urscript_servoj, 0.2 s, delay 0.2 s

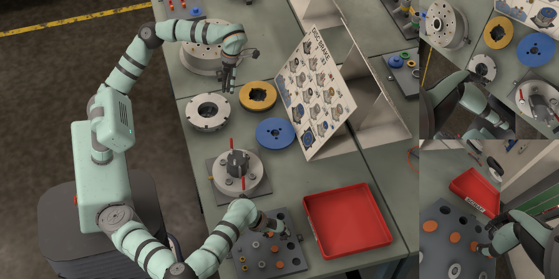R joints 117 88 -104 117 -132 73 -123, 542 -309 974, 0 0 -100, 96 -27 0, 33, tips 13 16 104, 18 62 105, 4 62 105. L joints 138 59 -111 70 -86 129 -111, 522 169 1148, -26 -68 -69, 4 -72 69, 81, tips 13 11 103, 18 -89 104, 3 -90 105. Torso joints 181. Base. Camera 281 -1041 2545, 8 59 -80, 97 -22 -7
servoj([2.0346, 1.5432, -1.8133, 2.0467, -2.3002, 1.2803, -2.1530]) # right
rq_move(150) # right
set_thumb([0.013, 0.016, 0.104]) # right
set_index([0.018, 0.062, 0.105]) # right
set_middle([0.004, 0.062, 0.105]) # right
servoj([2.4082, 1.0280, -1.9288, 1.2186, -1.4956, 2.2500, -1.9298]) # left
rq_move(0) # left
set_thumb([0.013, 0.011, 0.103]) # left
set_index([0.018, -0.089, 0.104]) # left
set_middle([0.003, -0.090, 0.105]) # left
set_torso([0.181])
set_base([0.000, 0.000, 0.0000])

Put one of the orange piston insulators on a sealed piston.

servoj([1.9392, 1.5987, -1.8479, 1.9892, -2.3945, 1.2870, -2.0257]) # right
rq_move(149) # right
set_thumb([0.013, 0.017, 0.104]) # right
servoj([2.4079, 1.0277, -1.9292, 1.2180, -1.4959, 2.2504, -1.9308]) # left
set_base([0.000, 0.000, -0.0004])
